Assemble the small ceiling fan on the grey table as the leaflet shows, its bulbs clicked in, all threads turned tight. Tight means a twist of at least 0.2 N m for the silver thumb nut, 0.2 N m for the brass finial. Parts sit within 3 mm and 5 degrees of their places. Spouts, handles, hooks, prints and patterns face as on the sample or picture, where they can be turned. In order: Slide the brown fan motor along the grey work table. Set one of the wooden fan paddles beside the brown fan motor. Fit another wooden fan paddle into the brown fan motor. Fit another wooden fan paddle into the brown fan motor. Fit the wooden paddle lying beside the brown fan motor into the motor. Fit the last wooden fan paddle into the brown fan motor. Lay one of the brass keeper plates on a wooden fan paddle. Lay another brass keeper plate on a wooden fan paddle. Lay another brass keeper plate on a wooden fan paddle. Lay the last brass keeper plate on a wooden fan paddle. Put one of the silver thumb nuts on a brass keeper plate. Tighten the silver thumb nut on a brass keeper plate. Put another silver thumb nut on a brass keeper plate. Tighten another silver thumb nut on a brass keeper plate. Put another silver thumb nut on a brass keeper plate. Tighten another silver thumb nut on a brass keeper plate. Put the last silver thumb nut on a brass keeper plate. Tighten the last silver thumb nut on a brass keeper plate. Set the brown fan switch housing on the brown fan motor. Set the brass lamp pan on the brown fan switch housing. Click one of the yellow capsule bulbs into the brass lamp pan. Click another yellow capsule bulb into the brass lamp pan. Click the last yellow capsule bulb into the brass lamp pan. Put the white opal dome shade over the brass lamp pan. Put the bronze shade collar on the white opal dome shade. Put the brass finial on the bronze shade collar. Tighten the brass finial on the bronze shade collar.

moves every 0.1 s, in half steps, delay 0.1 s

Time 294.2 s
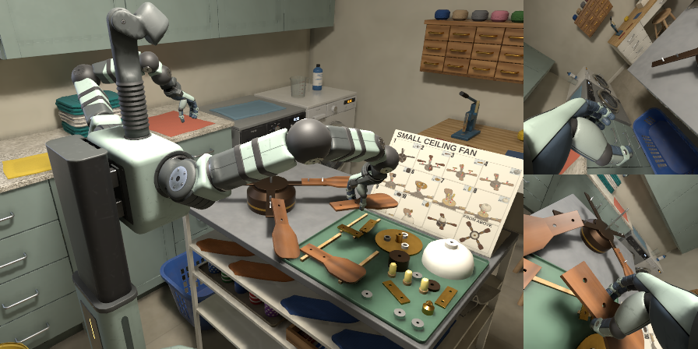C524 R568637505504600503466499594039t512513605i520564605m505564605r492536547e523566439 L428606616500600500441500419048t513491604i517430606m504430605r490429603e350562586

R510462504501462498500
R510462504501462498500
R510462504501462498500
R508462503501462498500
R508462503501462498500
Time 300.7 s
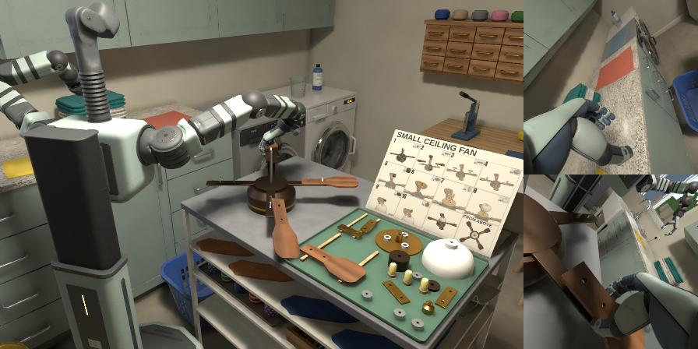C524 R506645619499600508400499502039t512512604i521564605m505564605r492536547e492578558 L326606641500600500490500401048t513491604i517430606m504430605r490429603e273562575

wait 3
R498500496498500499500
R498506496
R498512496
R499510497
hold
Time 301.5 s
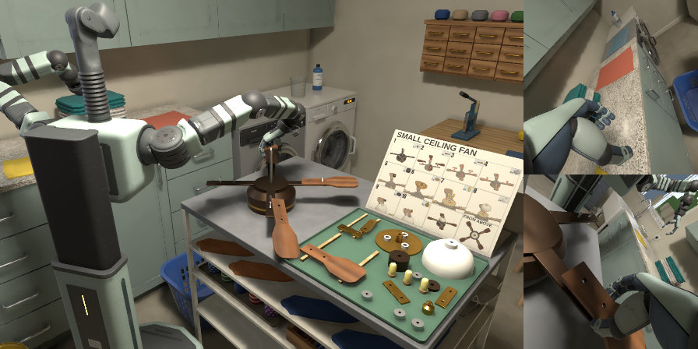C524 R506646619500600507400500502039t512512604i521564605m505564605r492536547e492579559 L326606641500600500490500401048t513491604i517430606m504430605r490429603e273562575

hold
hold
R498506496
R498516496
hold
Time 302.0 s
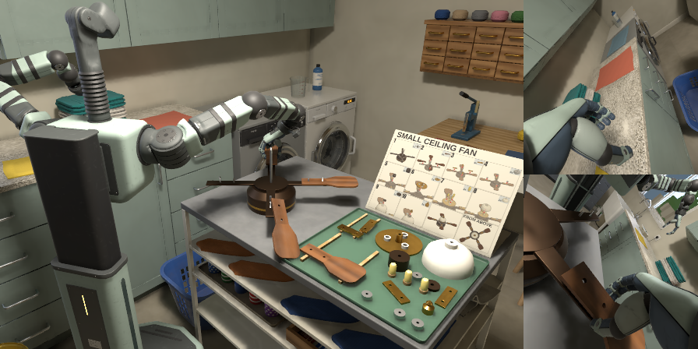C524 R506647619500600507400500502039t512512604i521564605m505564605r492536547e492580559 L326606641500600500490500401048t513491604i517430606m504430605r490429603e273562575

R499504497
hold
hold
R498474496
R498450496t504523495i498489498
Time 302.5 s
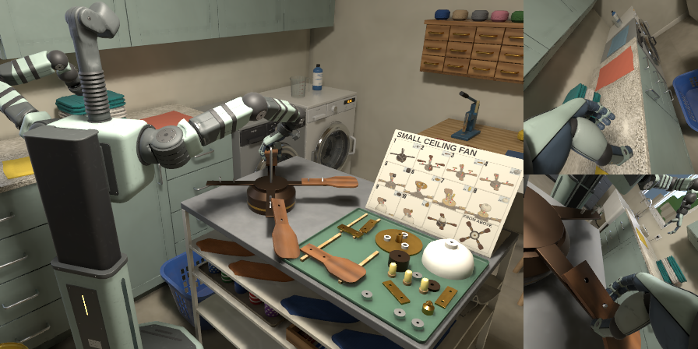C524 R506649619500600507400500502039t512512604i521563605m505564605r492536547e492581559 L326606641500600500490500401048t513491604i517430606m504430605r490429603e273562575

R498434499
R498430499
R498434499
R499442497
R499466497t500523495
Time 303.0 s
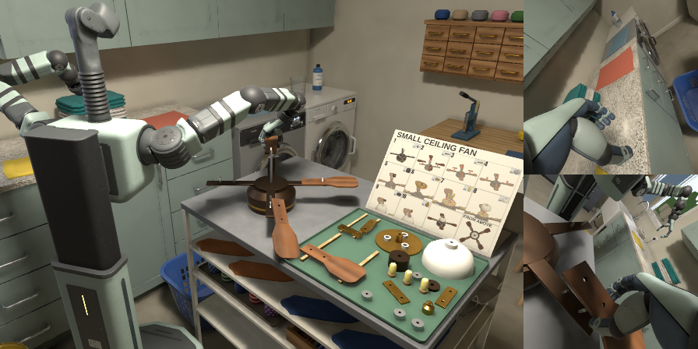C524 R506634619500600507400500502039t514512605i519564605m505563605r492536547e491574557 L326606641500600500490500401048t513491604i517430606m504430605r490429603e273562575

R499486497
hold
hold
hold
R497516498500498500500
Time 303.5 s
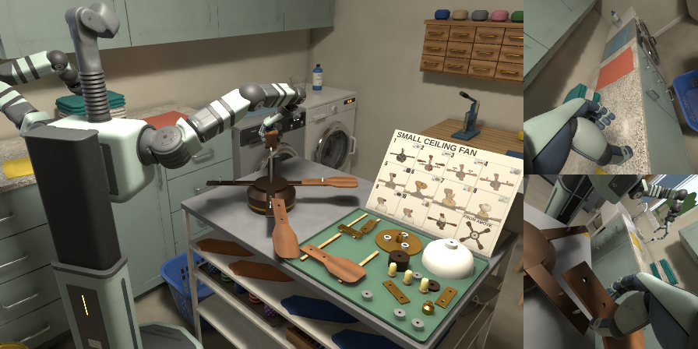C524 R507630619500600507400500502039t514512605i519564605m505563605r492536547e490572557 L326606641500600500490500401048t513491604i517430606m504430605r490429603e273562575

R497534498500496500500
R498552499500494500500
R498558499501494498500
R499552497t499523495m501489496
R498536496
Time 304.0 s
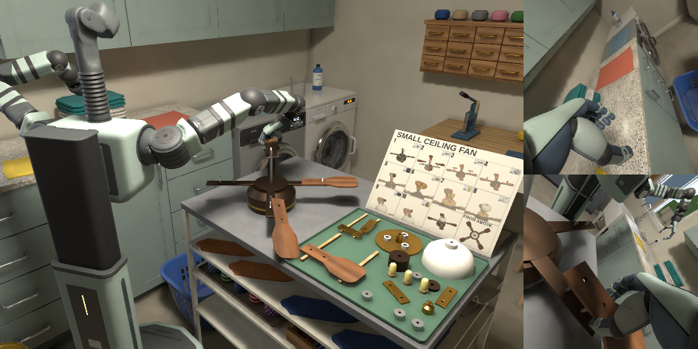C524 R506640619500600507400500499039t514512605i519564605m505563605r492536547e491577559 L326606641500600500490500401048t513491604i517430606m504430605r490429603e273562575

R498516496
hold
hold
R498498499500498500500t503523495
hold
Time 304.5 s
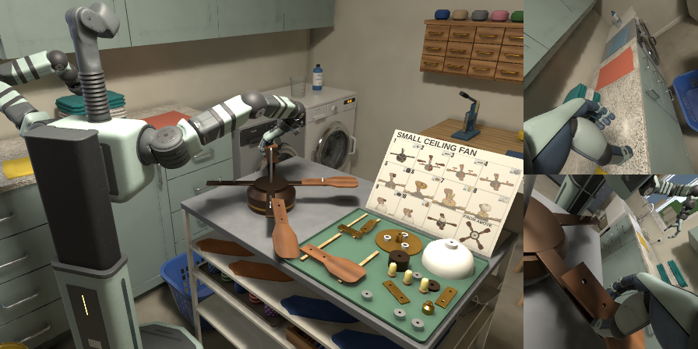C524 R506645619500600507400500498039t511513604i520564605m506564605r492536547e491579559 L326606641500600500490500401048t513491604i517430606m504430605r490429603e273562575

R499498497500500500500
hold
hold
R498502496
R499508497
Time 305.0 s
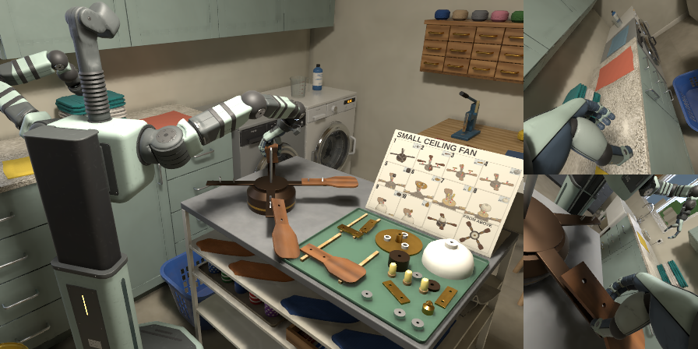C524 R506645619500600507400500498039t512513604i520564605m506564605r492536547e491579560 L326606641500600500490500401048t513491604i517430606m504430605r490429603e273562575

R499512497
R499508497
hold
hold
Rt503523495m499488496
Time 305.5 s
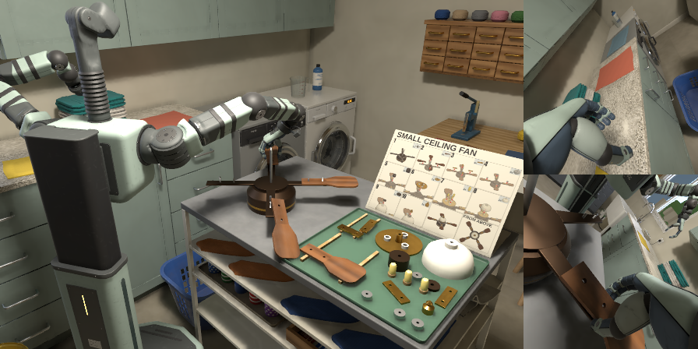C524 R507647619500600507400500498039t512513604i520564605m506564605r492536547e491580560 L326606641500600500490500401048t513491604i517430606m504430605r490429603e273562575

hold
R498508499
R497516498
R498512496
R499502497
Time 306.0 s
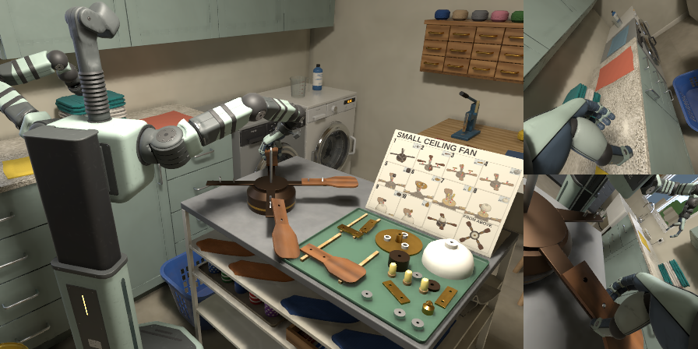C524 R506649619500600507400500498039t513512605i520564605m506563605r492536547e492581560 L326606641500600500490500401048t513491604i517430606m504430605r490429603e273562575

hold
hold
R499474497
R499452497
R499434497
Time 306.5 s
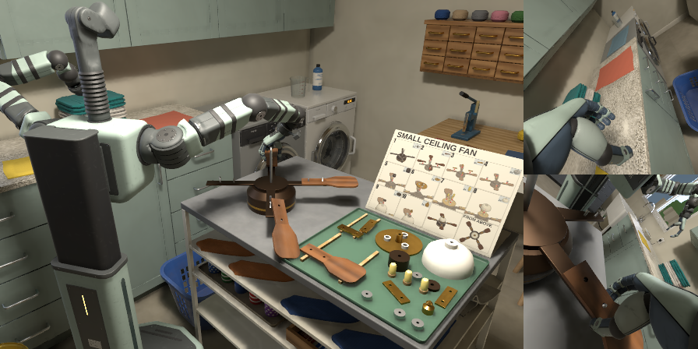C524 R507648619500600507400500498039t514512605i519564605m505563605r492536547e492581560 L326606641500600500490500401048t513491604i517430606m504430605r490429603e273562575

R498430496
R497434498
R497444498
R499464497
hold
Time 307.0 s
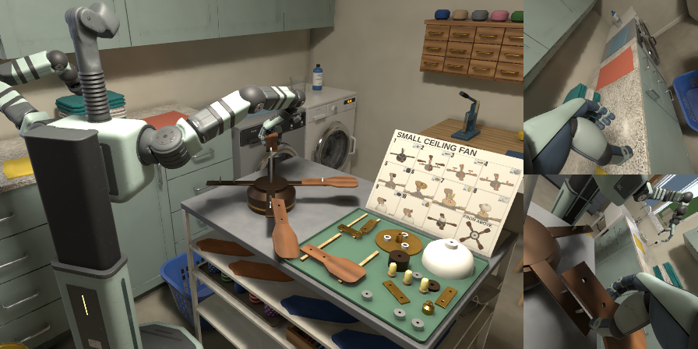C524 R507632619500600507400500498039t514512605i520564605m505563605r492536547e490574558 L326606641500600500490500401048t513491604i517430606m504430605r490429603e273562575

hold
hold
hold
hold
R497500498
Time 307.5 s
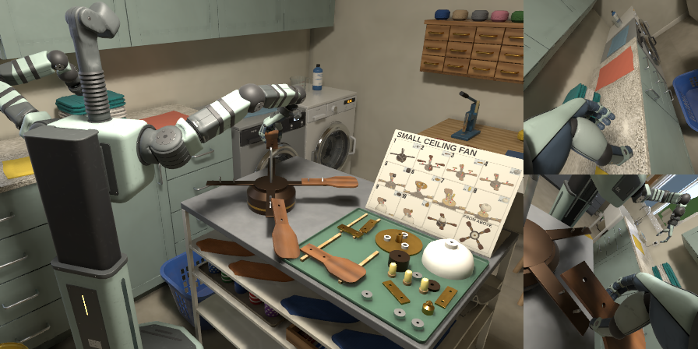C524 R507630619500600507400500498039t514512605i520564605m505563605r492536547e490573558 L326606641500600500490500401048t513491604i517430606m504430605r490429603e273562575

Rt500523495i500489498m499489497
hold
hold
R498516496
R498534496498498499500
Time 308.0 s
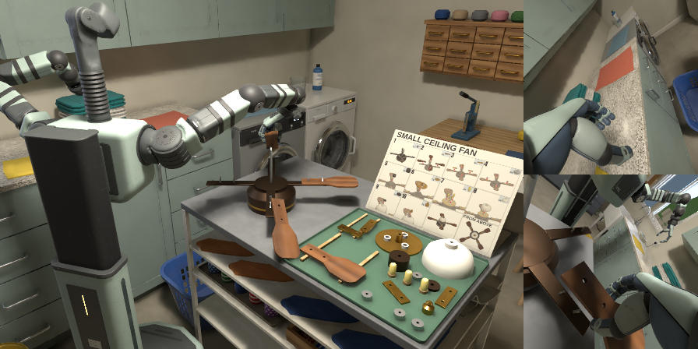C524 R507630619500600507400500498039t512512604i520564605m505564605r492536547e490573558 L326606641500600500490500401048t513491604i517430606m504430605r490429603e273562575

R499552497
R500558500
R498552499500498500500
R497534498
R497516498
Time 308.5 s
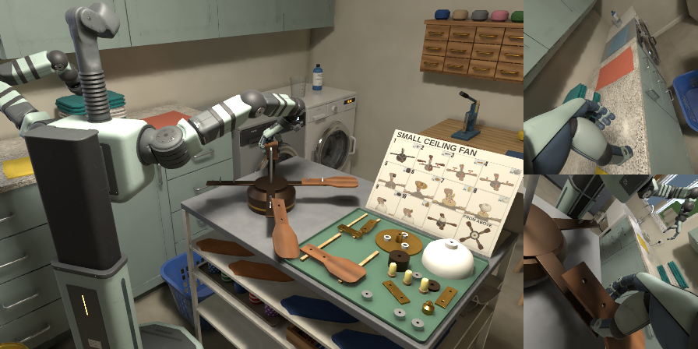C524 R507643619500600506400500496039t512513604i521564605m505564605r492536547e491579560 L326606641500600500490500401048t513491604i517430606m504430605r490429603e273562575

hold
hold
hold
R499500497
hold
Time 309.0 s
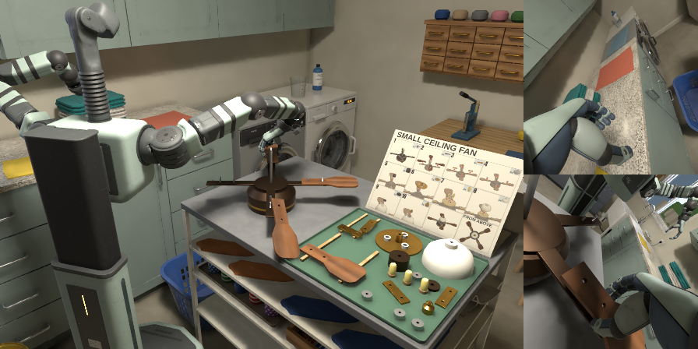C524 R506645619500600506400501496039t512513604i521564605m505564605r492536547e491580561 L326606641500600500490500401048t513491604i517430606m504430605r490429603e273562575

R498506496
R498512496499500497500
hold
Rt503523495
hold
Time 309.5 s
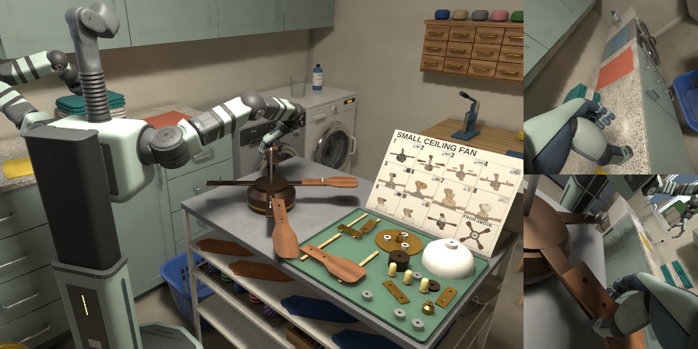C524 R506647619501600505400502496039t512513604i521564605m505564605r492536547e491581561 L326606641500600500490500401048t513491604i517430606m504430605r490429603e273562575

hold
R499498497
R499500497
R499508497
R498514496
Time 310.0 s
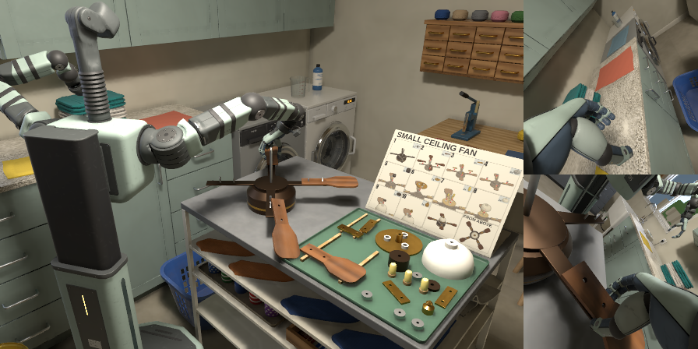C524 R507648619501600505400502496039t513512605i521564605m505564605r492536547e491581561 L326606641500600500490500401048t513491604i517430606m504430605r490429603e273562575

R498512496
hold
hold
hold
R499476497
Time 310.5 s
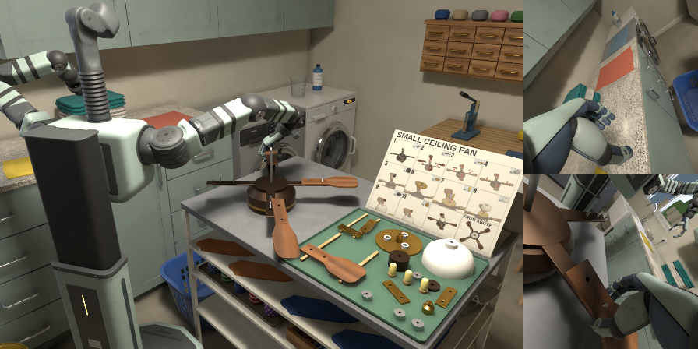C524 R506650619501600505400502496039t513512605i521564605m505564605r492536547e491582561 L326606641500600500490500401048t513491604i517430606m504430605r490429603e273562575

R499452497
R498434499502500501500
R497430498
R499432497
R499442497
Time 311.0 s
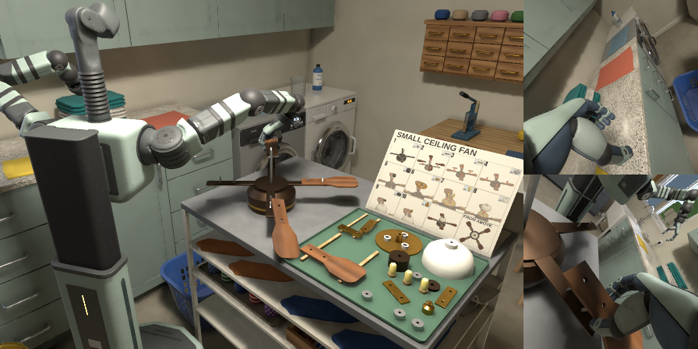C524 R507636619501600506400501496039t513512605i521564605m505564605r492536547e490577560 L326606641500600500490500401048t513491604i517430606m504430605r490429603e273562575

R498464499
hold
R498498496
hold
hold
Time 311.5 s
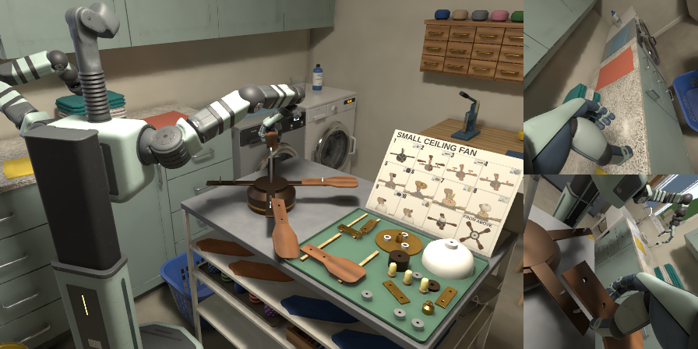C524 R507630619501600506400501496039t513512605i521564605m505564605r492536547e490574559 L326606641500600500490500401048t513491604i517430606m504430605r490429603e273562575

R498516496502502501500
R498534496504506500500
R498552496504508500500
R498558496504510500500
R498552496504508500500
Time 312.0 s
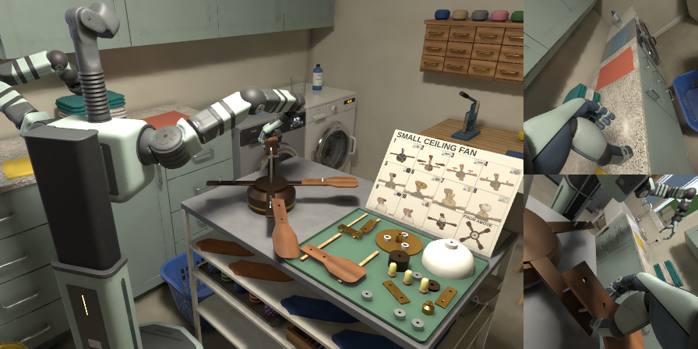C524 R506638619501600508400501500039t513512605i521564605m505564605r492536547e491575558 L326606641500600500490500401048t513491604i517430606m504430605r490429603e273562575

R498536496
R498516496502502501500
hold
hold
hold
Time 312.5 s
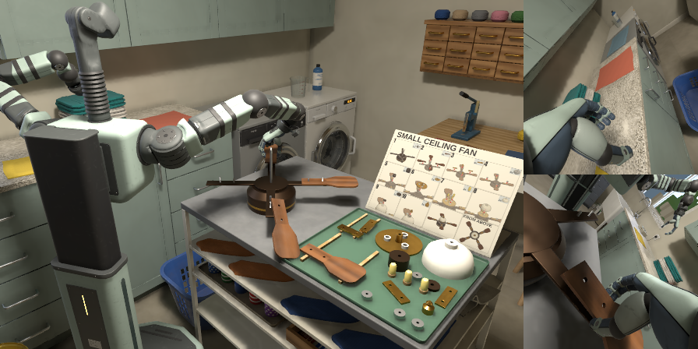C524 R506645619500600510400500504039t513512605i521564605m505564605r492536547e493578557 L326606641500600500490500401048t513491604i517430606m504430605r490429603e273562575

Rt501523495i498489498
hold
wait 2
R498498499
R498500499501500498500
R498508499
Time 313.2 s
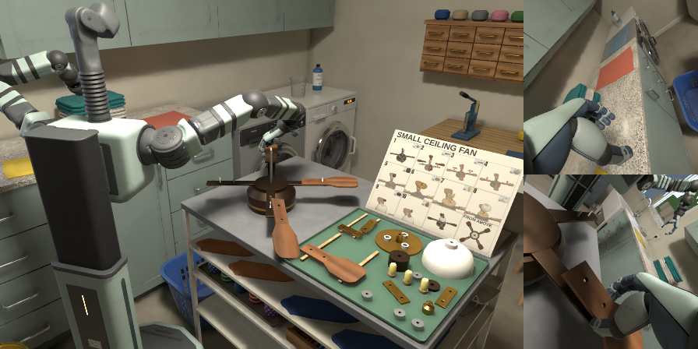C524 R506645619500600510400500504039t513512605i519564605m505564605r492536547e493578557 L326606641500600500490500401048t513491604i517430606m504430605r490429603e273562575

R499512497
R498508496
hold
hold
R499508497
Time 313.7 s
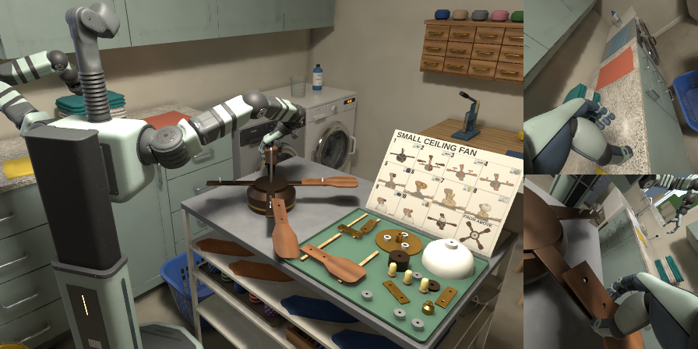C524 R506647619501600510400500504039t513512605i519564605m505563605r492536547e493578557 L326606641500600500490500401048t513491604i517430606m504430605r490429603e273562575

R499516497
R498512499
hold
Rt500523495
R498498496
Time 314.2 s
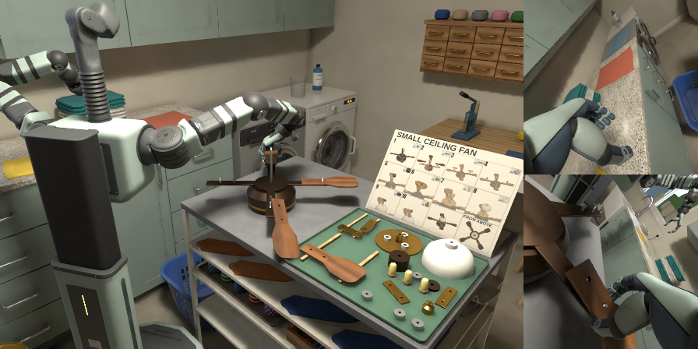C524 R506650619501600510400500504039t513512605i519564605m505564605r492536547e493580558 L326606641500600500490500401048t513491604i517430606m504430605r490429603e273562575

hold
R499496497
R498476499
R498452499
R498436496
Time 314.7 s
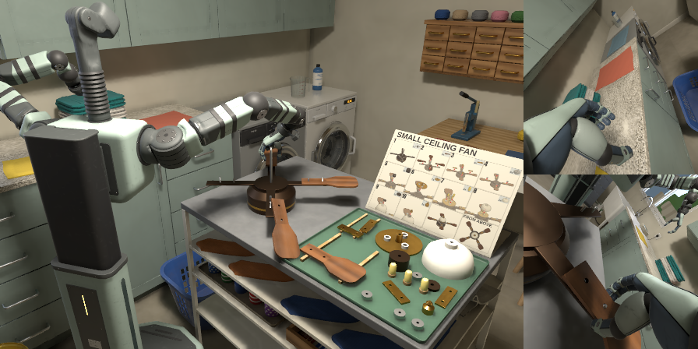C524 R506648619501600510400500504039t511513604i519564605m505564605r492536547e493579557 L326606641500600500490500401048t513491604i517430606m504430605r490429603e273562575

R498430496
R498434496
R498442499
R498464499
Rt503523495
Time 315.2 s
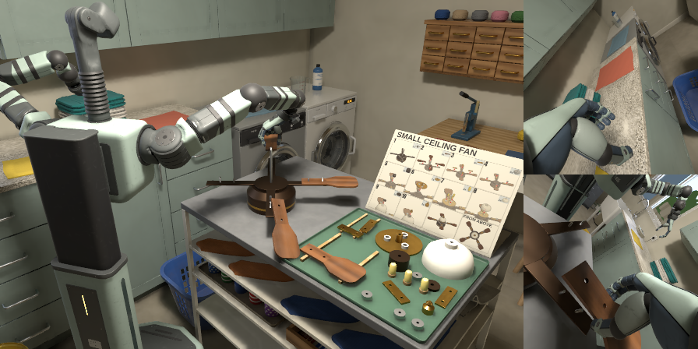C524 R506632619501599510400501504039t511513604i519564605m505564605r492536547e491572555 L326606641500600500490500401048t513491604i517430606m504430605r490429603e273562575

hold
hold
hold
R499516497502498501500
R500534496504496500500
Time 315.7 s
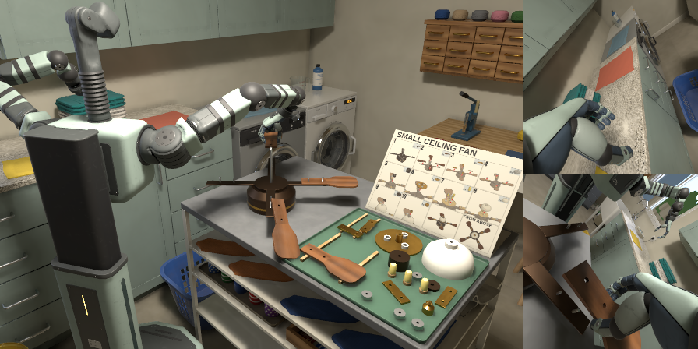C524 R506630619501600510400501503039t512513604i519564605m505564605r492536547e491572555 L326606641500600500490500401048t513491604i517430606m504430605r490429603e273562575

R500552496506494502500
R500558496506494502500
R500552496
R499534497502498501500
R498516496502498501500
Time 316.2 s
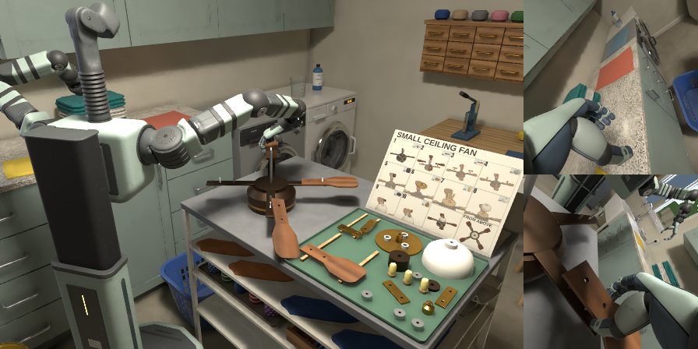C524 R507643619499599514400499499039t512513604i519564605m505564605r492536547e493577556 L326606641500600500490500401048t513491604i517430606m504430605r490429603e273562575

R498504496
hold
hold
R498498499499500497500
hold
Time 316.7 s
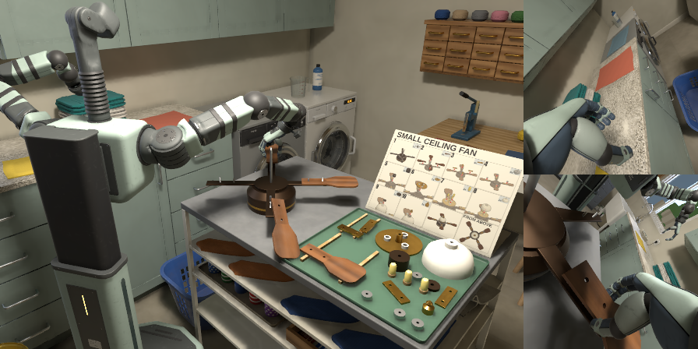C524 R507645619498599514400499499039t512513604i519564605m505564605r492536547e494579556 L326606641500600500490500401048t513491604i517430606m504430605r490429603e273562575

R498504499
R497510498
R498508496
R499502497
hold
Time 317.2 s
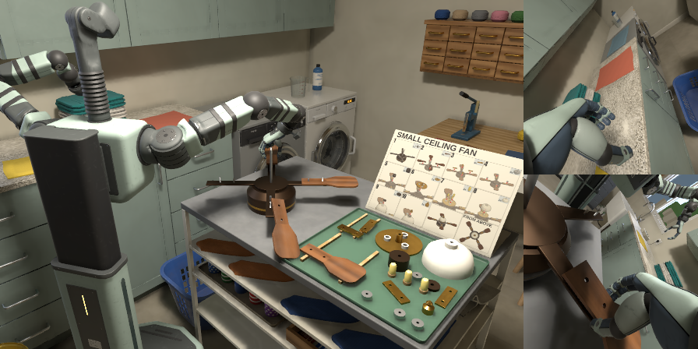C524 R507647619500599514400500499039t512513604i519564605m505564605r492536547e493579557 L326606641500600500490500401048t513491604i517430606m504430605r490429603e273562575

hold
R497508498
R498516496
R498514496
R499504497
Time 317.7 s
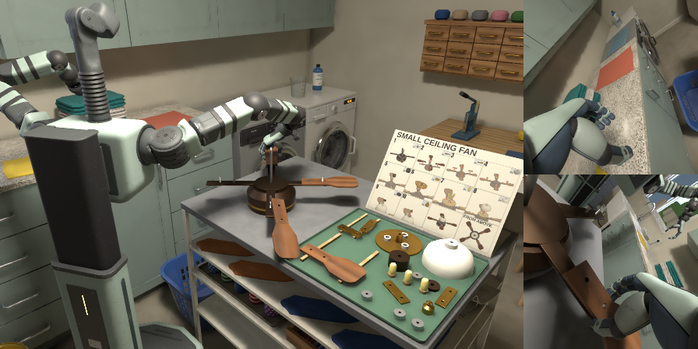C524 R507649619500599514400500499039t512513604i519564605m505564605r492536547e493580557 L326606641500600500490500401048t513491604i517430606m504430605r490429603e273562575

hold
hold
R499474497
R499450497
R498434499
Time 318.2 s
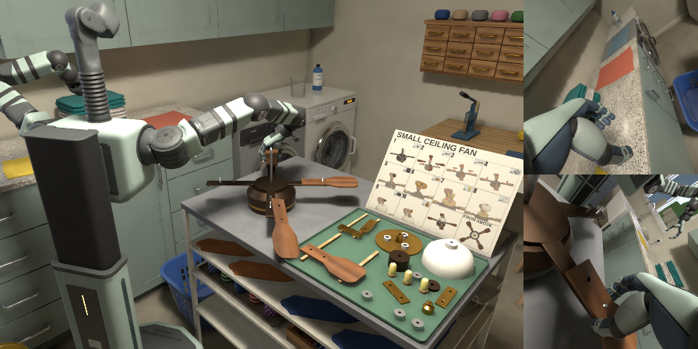C524 R507648619500599514400500499039t513512605i519564605m505564605r492536547e493580557 L326606641500600500490500401048t513491604i517430606m504430605r490429603e273562575

R497432498
R498434499
R499442497
R499464497
hold
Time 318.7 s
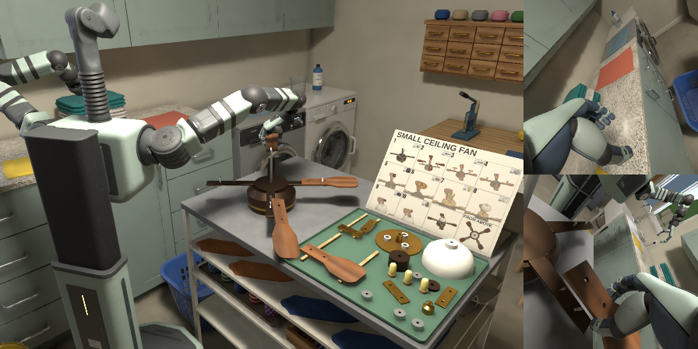C524 R507632619500599514400500499039t513513605i519564605m505564605r492536547e492573555 L326606641500600500490500401048t513491604i517430606m504430605r490429603e273562575

hold
R497498498
hold
hold
R499516497500502500500
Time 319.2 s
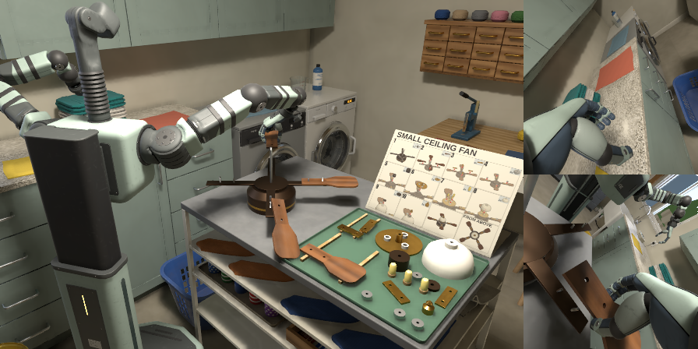C524 R507630619500599514400500499039t513513605i519564605m505564605r492536547e492572555 L326606641500600500490500401048t513491604i517430606m504430605r490429603e273562575

R498534496502504501500
R498552496502506501500
R497558498502506501500
R497550498
R495534497503502499500
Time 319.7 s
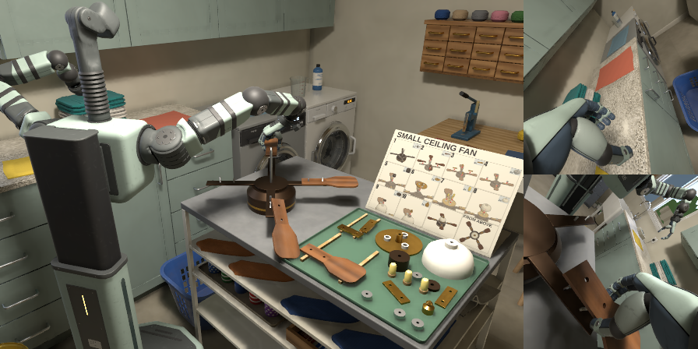C524 R506640619499599514400499502039t513513605i519564605m505564605r492536547e493576555 L326606641500600500490500401048t513491604i517430606m504430605r490429603e273562575

R498516496t500523495
hold
hold
hold
R497500498
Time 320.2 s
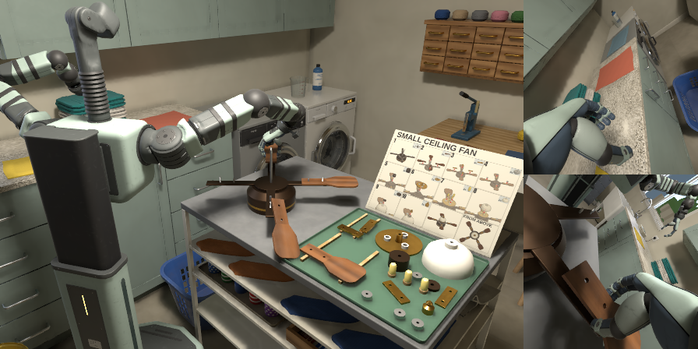C524 R506645619500599516400499503039t511513604i519564605m505564605r492536547e494577555 L326606641500600500490500401048t513491604i517430606m504430605r490429603e273562575

R497502498497500501500
R497508498
R498512499
Rt503522495
R499502497
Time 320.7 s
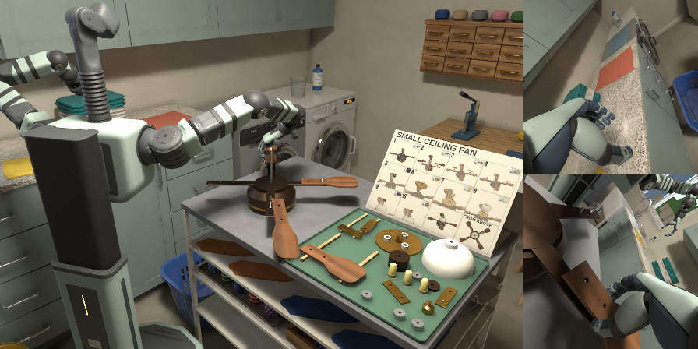C524 R506647619499599514400499503039t511513604i519564605m505564605r492536547e494578555 L326606641500600500490500401048t513491604i517430606m504430605r490429603e273562575

hold
hold
R499482497
R499460497
R499442497
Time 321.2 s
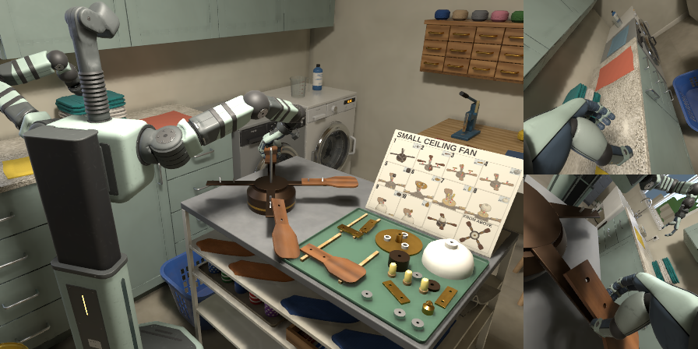C524 R506646619499599514400499503039t512513604i519564605m505564605r492536547e494578555 L326606641500600500490500401048t513491604i517430606m504430605r490429603e273562575

R498438496
R497440498
R498448499
R498470499e494486498
hold
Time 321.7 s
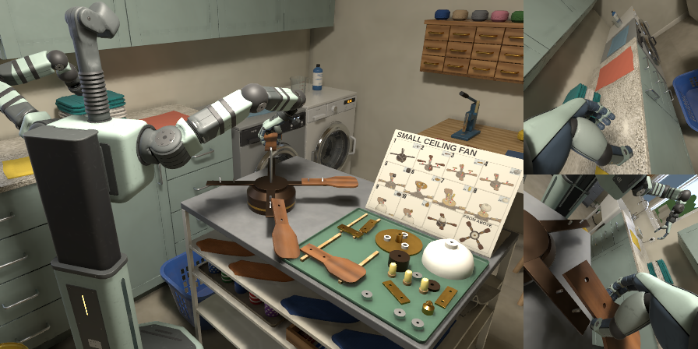C524 R506631619500599514400499503039t512512604i519564605m505564605r492536547e493572553 L326606641500600500490500401048t513491604i517430606m504430605r490429603e273562575

hold
R499498497
R499500497
R499514497
R499532497503498499500
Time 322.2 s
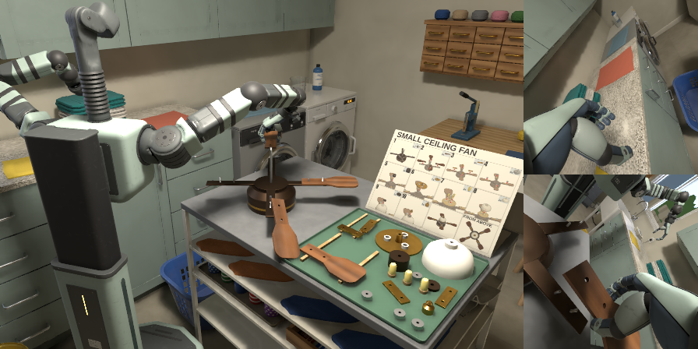C524 R506630619500599514400499503039t512512604i519564605m505564605r492536547e492571553 L326606641500600500490500401048t513491604i517430606m504430605r490429603e273562576

R499550497503496499500
R499560497501496498500
R501550498500496500500
R499536497
R499516497
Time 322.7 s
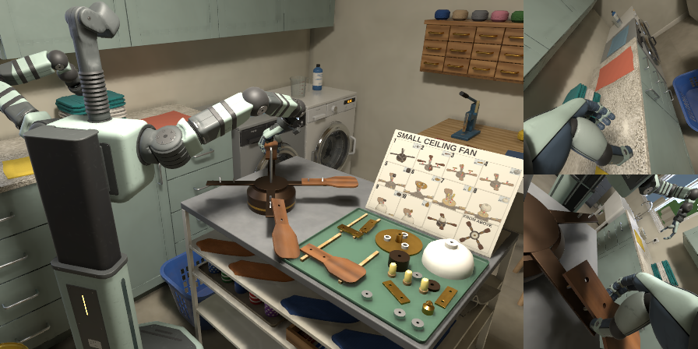C524 R506643619499599515400499500039t512512604i519564605m505564605r492536547e493576555 L326606641500600500490500401048t513491604i517430606m504430605r490429603e273562575

R498504496
hold
hold
R499502497501500498500
R499508497
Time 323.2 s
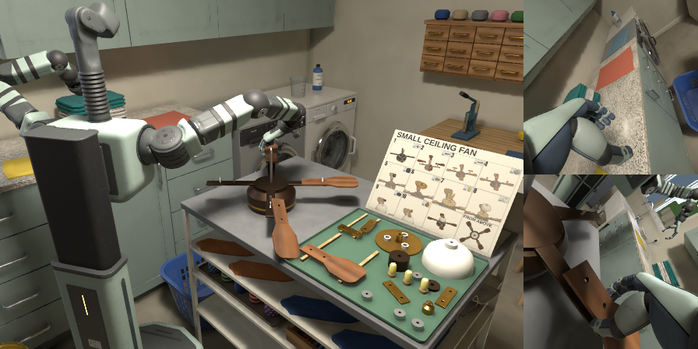C524 R506645619499599515400499500039t512512604i519564605m505564605r492536547e493578556 L326606641500600500490500401048t513491604i517430606m504430605r490429603e273562575

R498510499
R498510499503500499500t501523496m500488496
hold
R498500496
hold
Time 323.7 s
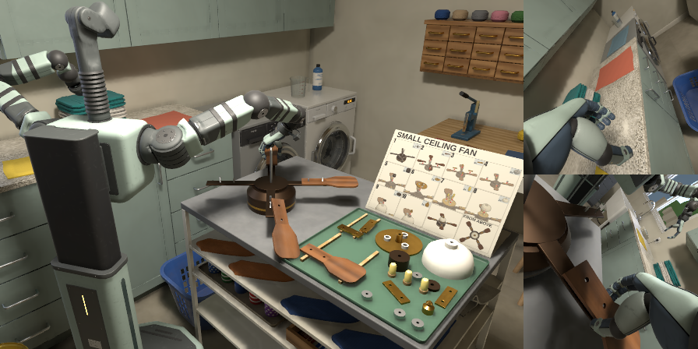C524 R506648619500599516400500500039t512512605i519564605m505563605r492536547e494578556 L326606641500600500490500401048t513491604i517430606m504430605r490429603e273562575

hold
R499506497
R499512497
hold
hold
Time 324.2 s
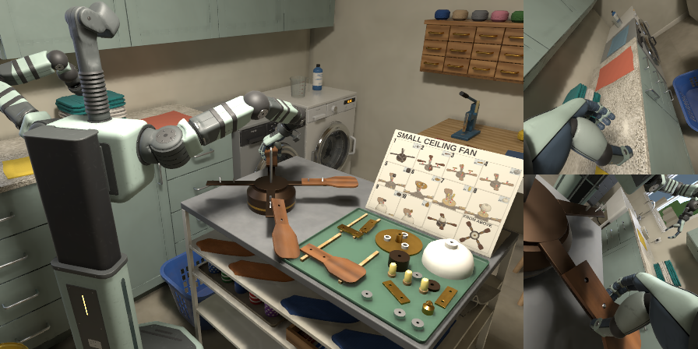C524 R506649619500599516400500500039t512512605i519564605m505563605r492536547e494579556 L326606641500600500490500401048t513491604i517430606m504430605r490429603e273562575

hold
R497502498
R497508498
R499510497
R499508497t500518497i500492499m500491498
